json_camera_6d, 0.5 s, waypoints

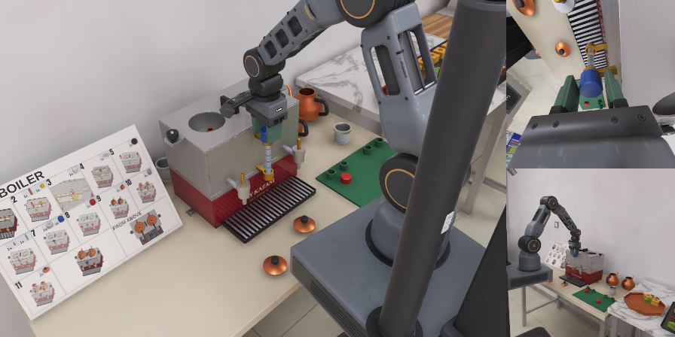R 34 -90 1075, 5 77 63, -61 -48 63, 42. Base. Camera 1604, -5 -77 -63
{"arm": {"position": [0.034, -0.090, 1.075], "rotation": [-0.794, 0.417, -0.442, -0.606, -0.481, 0.634], "gripper": 0.042}, "base": [0.000, 0.000, 0.000]}

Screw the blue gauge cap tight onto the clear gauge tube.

{"arm": {"position": [0.035, -0.090, 1.075], "rotation": [-0.799, 0.412, -0.437, -0.599, -0.484, 0.638], "gripper": 0.000}, "base": [0.000, 0.000, 0.000]}
